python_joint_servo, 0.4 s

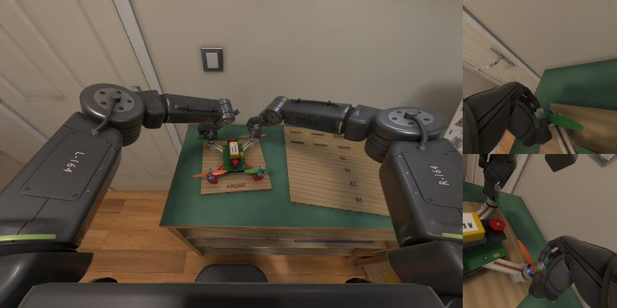R joints 91 29 -108 76 79 -40 27, 645 -99 90, -2 -1 -100, 88 48 -3, 11, tips 13 22 90, 17 55 92, 5 36 57, -8 33 52, -17 32 47. L joints 97 8 -122 68 73 -78 117, 631 94 91, 0 0 -100, -63 -77 0, 12, tips 14 -22 91, 14 -57 91, 5 -36 62, -8 -34 56, -18 -33 50. Torso joints 762. Base. Head 0 50. Camera 132 -1 567, 64 0 -77, 0 -100 0
right.servo_j([1.582, 0.504, -1.889, 1.324, 1.373, -0.693, 0.475])
right.gripper.move(0.011)
right.move_thumb(0.013, 0.022, 0.090)
right.move_index(0.017, 0.055, 0.092)
right.move_middle(0.005, 0.036, 0.057)
right.move_ring(-0.008, 0.033, 0.052)
right.move_little(-0.017, 0.032, 0.047)
left.servo_j([1.695, 0.138, -2.123, 1.192, 1.270, -1.368, 2.039])
left.gripper.move(0.012)
left.move_thumb(0.014, -0.022, 0.091)
left.move_index(0.014, -0.057, 0.091)
left.move_middle(0.005, -0.036, 0.062)
left.move_ring(-0.008, -0.034, 0.056)
left.move_little(-0.018, -0.033, 0.050)
torso.move(0.762)
base.move(0.000, 0.000, 0.000)
head.move(0.002, 0.871)

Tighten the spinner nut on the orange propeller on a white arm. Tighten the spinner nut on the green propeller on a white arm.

right.servo_j([1.402, 0.420, -1.556, 0.930, 1.967, -0.972, -0.889])
right.move_thumb(0.014, 0.022, 0.090)
right.move_index(0.016, 0.057, 0.092)
right.move_middle(0.005, 0.036, 0.061)
right.move_ring(-0.008, 0.033, 0.055)
right.move_little(-0.017, 0.032, 0.048)
left.move_ring(-0.008, -0.034, 0.055)
